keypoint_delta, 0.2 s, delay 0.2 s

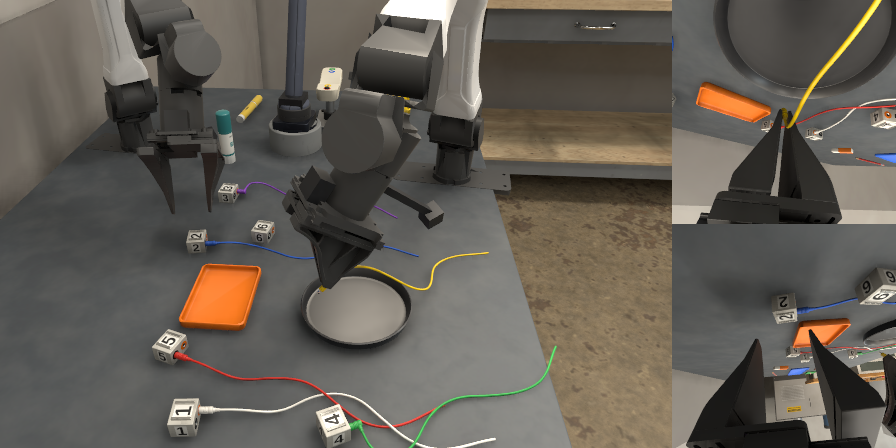R -206 404 629, 5 80 -60, 99 3 13, 47. L -9 402 468, -53 83 -17, 33 2 -94, 5. Camera 464, 0 57 82, 100 1 0

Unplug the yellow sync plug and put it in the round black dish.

R500532496499507510491506506 L514534502501503509504502499
